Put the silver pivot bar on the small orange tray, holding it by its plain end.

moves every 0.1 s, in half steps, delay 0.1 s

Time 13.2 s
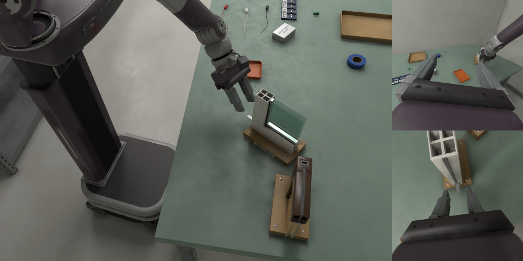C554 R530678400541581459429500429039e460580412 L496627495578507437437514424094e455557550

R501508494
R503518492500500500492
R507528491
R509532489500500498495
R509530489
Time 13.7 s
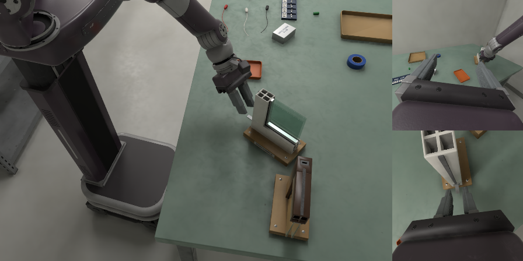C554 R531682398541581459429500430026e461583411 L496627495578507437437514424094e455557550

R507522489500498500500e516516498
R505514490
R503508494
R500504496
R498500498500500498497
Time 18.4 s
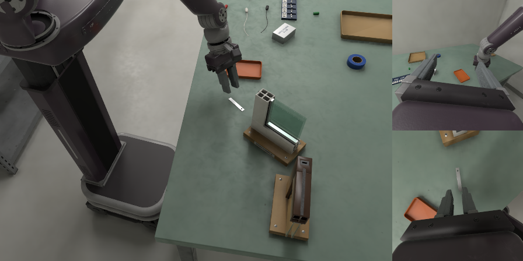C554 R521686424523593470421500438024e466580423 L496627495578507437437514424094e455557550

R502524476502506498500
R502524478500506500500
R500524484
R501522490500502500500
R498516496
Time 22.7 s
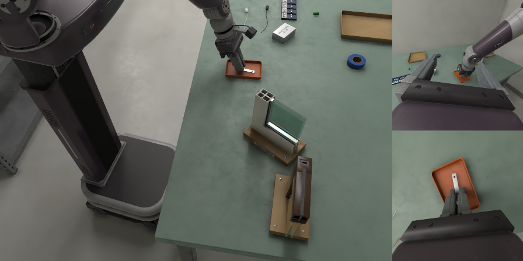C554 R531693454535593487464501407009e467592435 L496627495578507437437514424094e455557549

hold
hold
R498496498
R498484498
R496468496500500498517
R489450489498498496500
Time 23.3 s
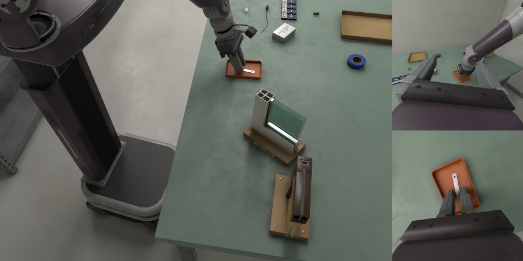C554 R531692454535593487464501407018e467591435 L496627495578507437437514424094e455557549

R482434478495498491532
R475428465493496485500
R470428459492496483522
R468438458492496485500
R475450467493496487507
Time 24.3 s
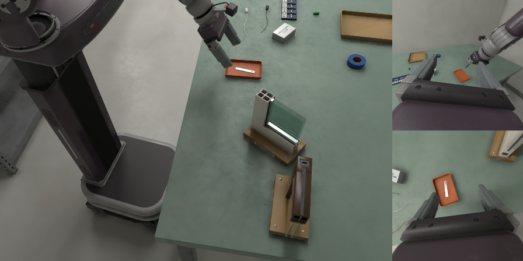C554 R523668442552584483469501405094e453568427 L495627495578507437437514424094e455557549

hold
hold
hold
hold
hold
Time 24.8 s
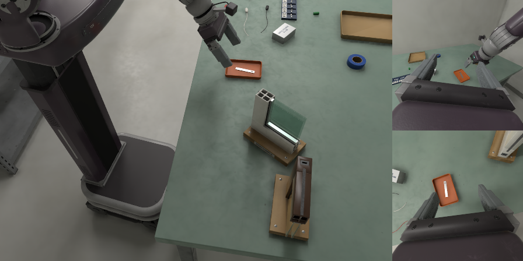C554 R523668442552584483469500405094e453568427 L496627495578507437437514424094e455557549

hold
hold
hold
hold
hold
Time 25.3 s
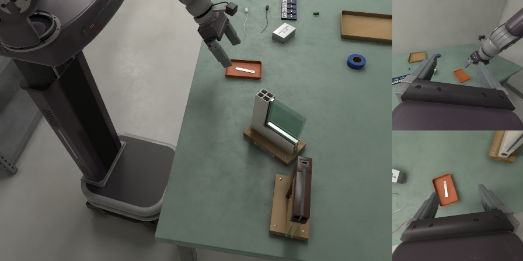C554 R523668442552584483469500405094e453568427 L496627495578507437437514424094e455557549

done
